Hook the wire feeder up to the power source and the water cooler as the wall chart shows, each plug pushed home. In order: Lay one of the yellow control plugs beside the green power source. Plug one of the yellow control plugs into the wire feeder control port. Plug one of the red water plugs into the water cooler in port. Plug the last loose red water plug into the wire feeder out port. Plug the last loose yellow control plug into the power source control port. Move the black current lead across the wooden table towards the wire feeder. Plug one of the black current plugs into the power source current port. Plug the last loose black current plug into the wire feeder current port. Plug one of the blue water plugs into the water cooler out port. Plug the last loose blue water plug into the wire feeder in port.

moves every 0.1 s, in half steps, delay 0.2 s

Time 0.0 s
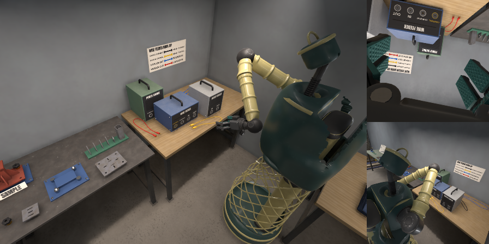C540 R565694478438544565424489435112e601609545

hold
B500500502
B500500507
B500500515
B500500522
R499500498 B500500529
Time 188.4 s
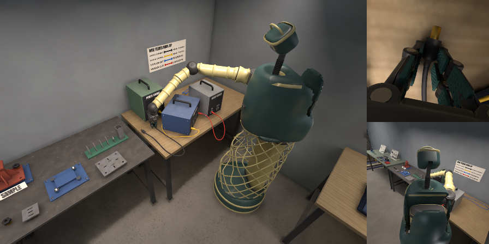C540 R430777565490598518587500549024e519659617

R495484504501498497500
R488466508504492492500
R484454516509484484500
R489456523516476478500e493498473
R497462533519474476500e494500477
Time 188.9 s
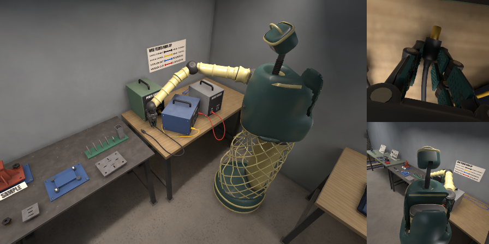C540 R428773567493598519585495553024e519658617

R505474540518478479500
R516486541511486488500
R524494532
R517496518
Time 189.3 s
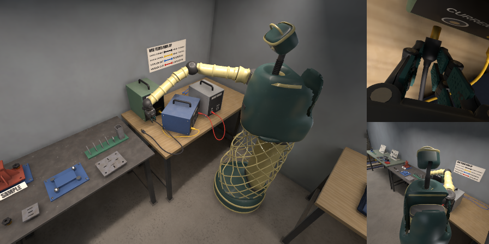C540 R428766573504595530574477564024e518657613

hold
R499500498501500497500
hold
hold
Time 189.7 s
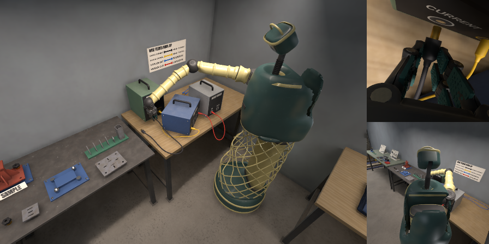C540 R431765578505595531572475565024e519654616

hold
hold
R502498499
hold
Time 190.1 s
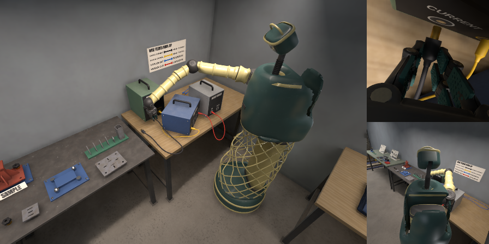C540 R431765578505595532572474565024e519655616

hold
hold
R501498502
R500496506
R497496510
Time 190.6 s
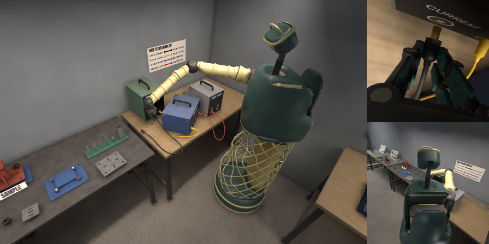C540 R431765578505595532572474565024e519654616

R494498508
R494500506
R494500506
R494498508
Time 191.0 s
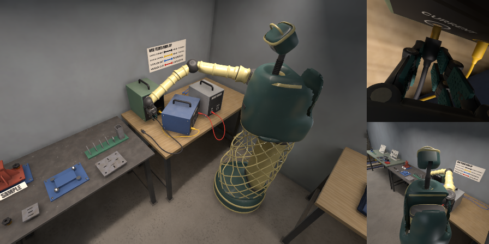C540 R430765579505595532572474565024e519654616

R493496509
R493496509
R493496509
R491496510
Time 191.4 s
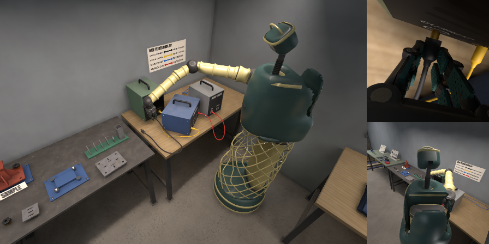C540 R429765581506595531571474565024e519655616

R491496510
R491496511e501504504
R489496512e501504504
R488496515503500503500e500500500
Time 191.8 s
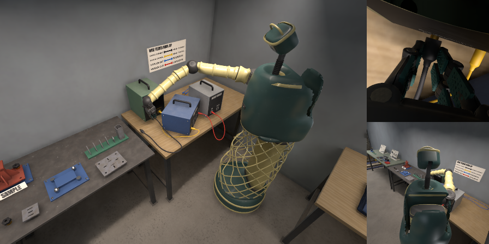C540 R428765582506595531571474565024e519656616

R492496513e501498502
hold
hold
hold
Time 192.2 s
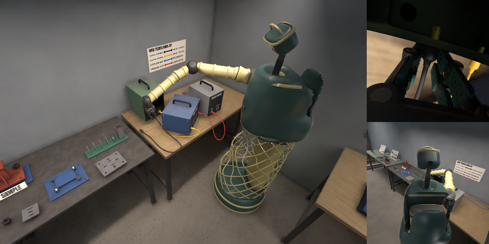C540 R427765583506595531572474565024e519657616

R499498504
R503498501
R504498499
R504498499
hold
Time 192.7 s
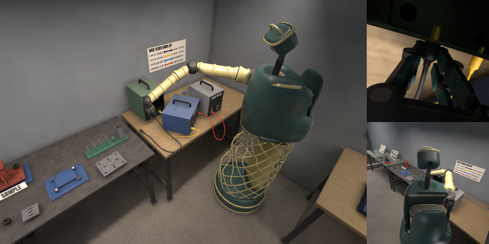C540 R427765583505595532572474565024e519657617

hold
R502498499500500500500
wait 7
R502498499500500500517
hold
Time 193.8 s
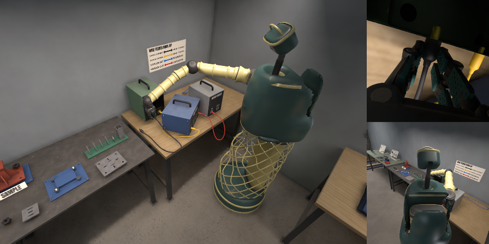C540 R427766583505595532572475565024e519656616

hold
hold
R499496498
R498480494
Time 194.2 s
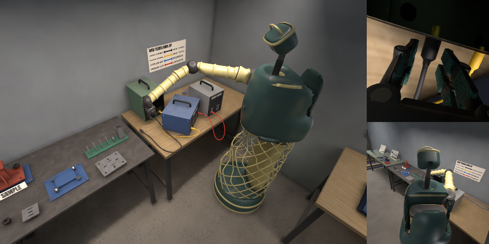C540 R427765583505595532572475565041e519656617

R497464491
R497456486496496506500
R499456484491492510500
R500454481486490515500e521462548
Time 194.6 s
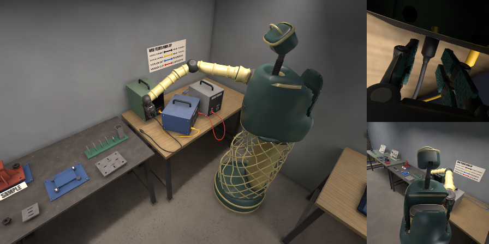C540 R426760581504595531572475565041e519654616

R502456474483488523500e525464559
R497464461479486531500e527466560
R489474449475484532506
R477484440476484529500
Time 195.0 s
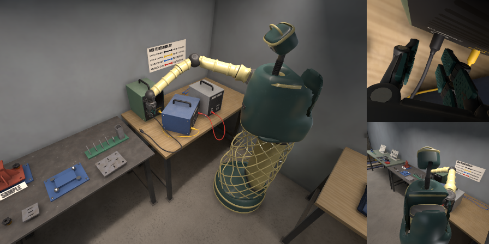C540 R426751576487597520568494573041e523645625

R467498435483486519507
R457508430496490499500e475532447
R453522425506494485505e459552404
R456544420509496478500e454566374
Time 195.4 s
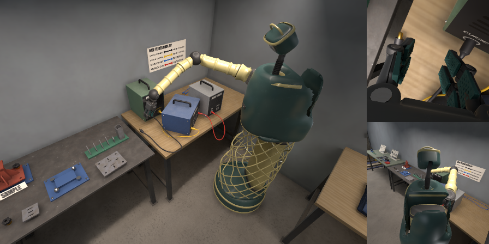C540 R420748563470595504559515580053e525643630

R459560423510496480500e459580364
R470562443507496489500
R481552469
R490526491
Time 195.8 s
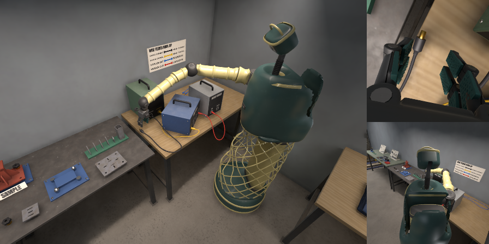C540 R411758547485598509557501582058e516657605

hold
R501500502
hold
hold
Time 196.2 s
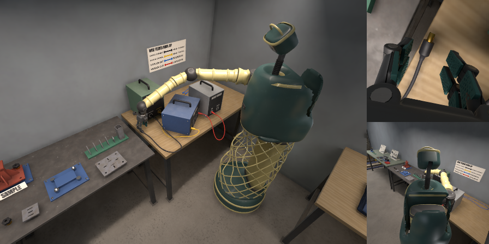C540 R409763545485598510557501582058e515664597

R502504499502502499481
R504524494506512506500
R508544487510520511481
R508550487508514510500e497522478
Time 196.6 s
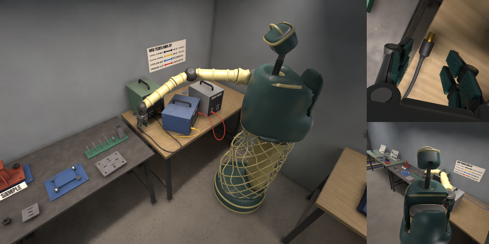C540 R409765544484598511558500581052e515664596

R504546492504508507500
R502536499
R500520500
R502508499
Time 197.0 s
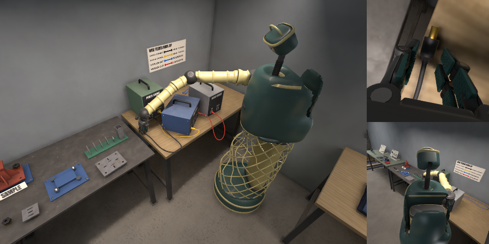C540 R411775542480596518566500575039e514668592

R501502497
hold
R500502500500500500461
hold
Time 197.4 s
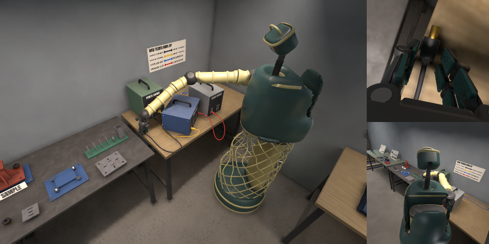C540 R411777542479596518566500575039e514669591

hold
hold
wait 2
R505472496
R511440494496498506500e503448539
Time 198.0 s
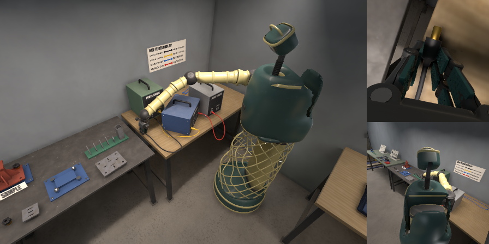C540 R410777542479596518566500575024e514669591

R520414491485492518500e512416583
R531408487476486527500e522402607
R552412478472484531500e529408608
R577424467472482529500e536416604
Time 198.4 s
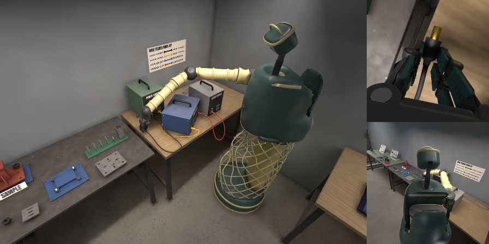C540 R413766541472595513564508577024e515658600

R599438457479484520500e536426581
R611446453489488506500e527442548
R613454453496490495500e522448526
R613460455500490494500e519450517
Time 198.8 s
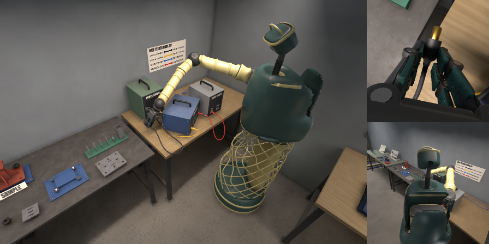C540 R428749535452587492549535580024e522639621

R617466460502490493500e517456511
R620472463502490493500e516460509
R624480466502490493500e514468510
R625488470504490492500e511470502
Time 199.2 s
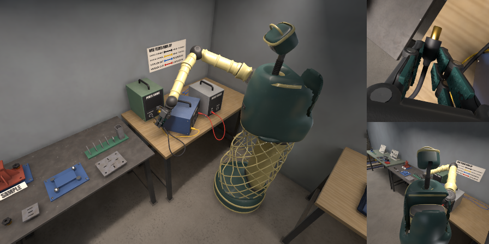C540 R454740525455588487544534583024e527628625

R626496473504490492500e508476499
R626504478504490492500e505484496
R624508480504490492500e502488493
R624512485504490492500e499494490
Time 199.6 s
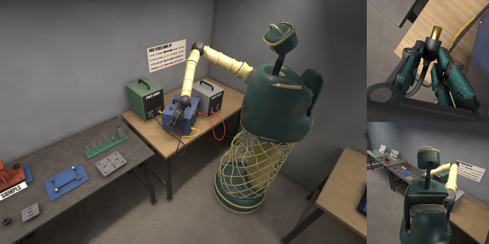C540 R481737518459590486539531587024e530621626

R616514492502492495500e497498492
R602516503502494495500e499502496
R594516516504492494500e501504508
R594518533504492494500e505506520
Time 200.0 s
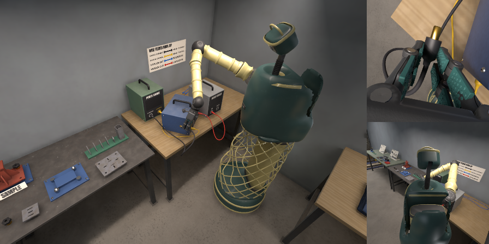C540 R508739515463592485534528590024e530620625

R587518548504494494500
R571518560505494496500
R557518573510496492500
R545520588517500488500
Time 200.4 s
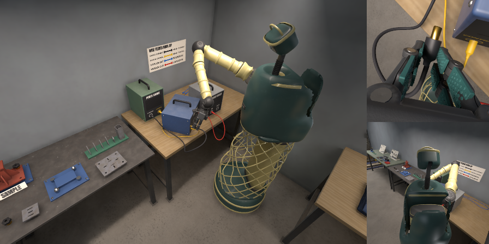C540 R528743522467593486530525592024e531621629

R537526595520502485500
R531534595522502484500
R519546585520502485500
R502556567514502487500e502526518
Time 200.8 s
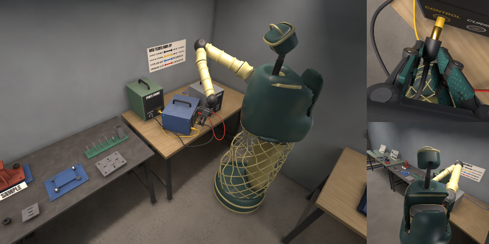C540 R539747541474596495531514594024e536619639

R491560548509502490500e495538516
R490556527505502496500
R491540511
hold
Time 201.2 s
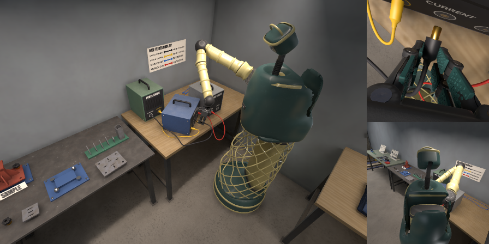C540 R541759556483598505532501595024e537624644

hold
hold
R500500500
hold
